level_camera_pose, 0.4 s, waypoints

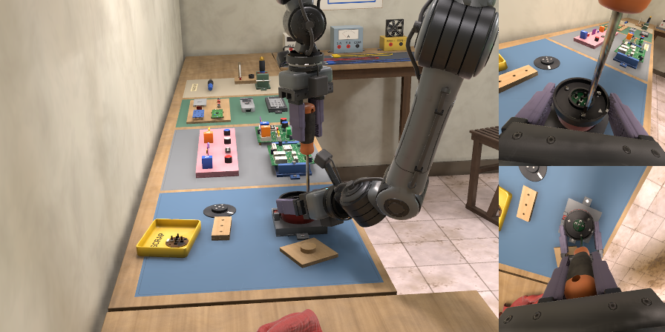R 99 335 1134, 2 100 0, 82 -2 58, 33. L 87 487 1152, -48 31 82, 86 0 51, 81. Base. Camera 544, -1 33 94, 100 4 0
R525584533502600500582498558033 L522622538452531582586500551081 B500500500

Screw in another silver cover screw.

R525584533501600502507498600020 L522622538452531582586500551072
